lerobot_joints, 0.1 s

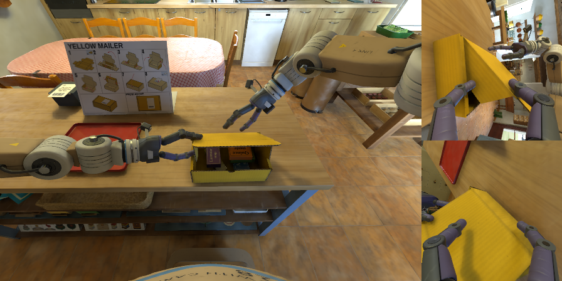R joints 105 15 -121 56 -40 58 -149, 498 -85 109, -16 63 -76, 51 -61 -61, 94, tips 0 -55 146, 0 55 147. L joints 87 52 -115 123 8 -4 -116, 400 50 126, 34 -89 -28, -3 -31 95, 60, tips 0 39 146, 0 -38 147. Torso joints 464. Base. Head 0 48. Camera 104 1 481, 67 0 -75, 0 -100 0
{"right_j1.pos": 105.2, "right_j2.pos": 14.7, "right_j3.pos": -120.6, "right_j4.pos": 56.4, "right_j5.pos": -40.0, "right_j6.pos": 57.8, "right_j7.pos": -148.8, "right_grip.pos": 75, "right_thumb_x.pos": 0.0, "right_thumb_y.pos": -55.4, "right_thumb_z.pos": 146.1, "right_index_x.pos": 0.0, "right_index_y.pos": 55.3, "right_index_z.pos": 147.0, "left_j1.pos": 86.7, "left_j2.pos": 51.6, "left_j3.pos": -115.4, "left_j4.pos": 122.9, "left_j5.pos": 7.8, "left_j6.pos": -4.4, "left_j7.pos": -116.0, "left_grip.pos": 48, "left_thumb_x.pos": 0.0, "left_thumb_y.pos": 39.2, "left_thumb_z.pos": 146.0, "left_index_x.pos": 0.0, "left_index_y.pos": -37.8, "left_index_z.pos": 146.6, "t1.pos": 464.1, "forward.pos": 0.0, "left.pos": 0.0, "turn_left.pos": 0.0, "pan.pos": 0.0, "tilt.pos": 48.1}

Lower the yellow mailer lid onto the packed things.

{"right_j1.pos": 103.6, "right_j2.pos": 12.7, "right_j3.pos": -117.3, "right_j4.pos": 58.1, "right_j5.pos": -39.5, "right_j6.pos": 53.8, "right_j7.pos": -145.7, "right_grip.pos": 74, "right_thumb_x.pos": 0.0, "right_thumb_y.pos": -55.7, "right_thumb_z.pos": 146.2, "right_index_x.pos": 0.0, "right_index_y.pos": 55.6, "right_index_z.pos": 147.0, "left_j1.pos": 89.2, "left_j2.pos": 57.4, "left_j3.pos": -115.5, "left_j4.pos": 124.5, "left_j5.pos": 5.2, "left_j6.pos": 0.1, "left_j7.pos": -114.2, "left_grip.pos": 38, "left_thumb_x.pos": 0.0, "left_thumb_y.pos": 37.8, "left_thumb_z.pos": 146.1, "left_index_x.pos": 0.0, "left_index_y.pos": -25.8, "left_index_z.pos": 146.8, "t1.pos": 464.1, "forward.pos": 0.0, "left.pos": 0.2, "turn_left.pos": 0.0, "pan.pos": 0.0, "tilt.pos": 48.0}
